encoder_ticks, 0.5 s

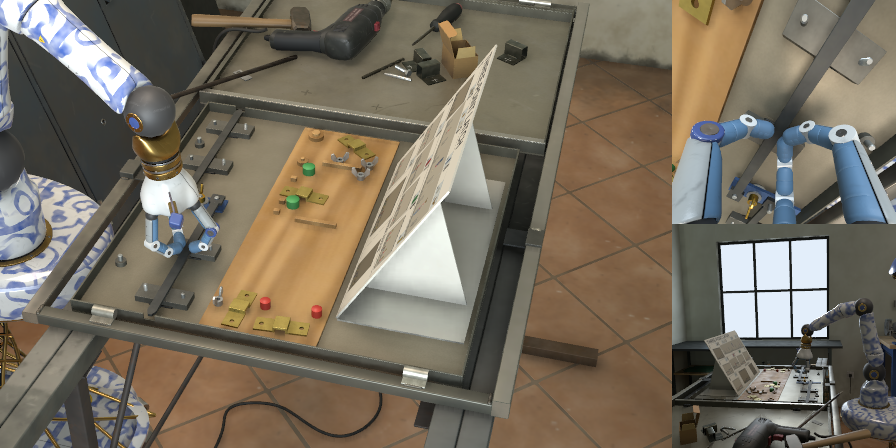R joints 11 4 -4 115 3 55 163, 437 -92 922, 12 1 -99, -99 0 -12, 7, tips 0 -21 134, 6 4 132, -6 4 133. Torso joints 402. Base. Camera 1014 -1362 2024, -20 77 -61, 97 26 1
2173,2090,2000,3358,2083,2668,3906,7,0,-21,134,6,4,132,-6,4,133,402,0,0,2048

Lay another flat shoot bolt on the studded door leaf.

2168,2118,2001,3333,2071,2702,3923,0,0,-12,128,-3,-2,124,4,-2,124,402,0,0,2048
